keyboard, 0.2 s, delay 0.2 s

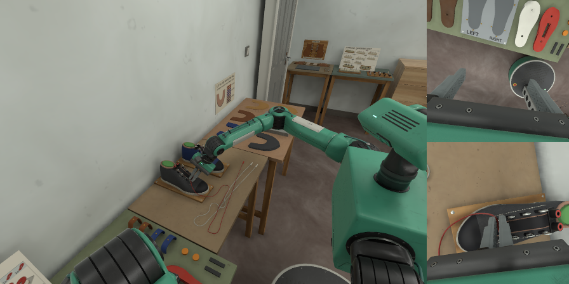R -116 719 792, -55 83 -11, -77 -46 44, 5. L -103 450 117, 0 100 0, 41 0 91, 110. Base. Camera 817, -1 54 84, 100 2 0

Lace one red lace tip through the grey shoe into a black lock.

R> d1 f2 w3 x5
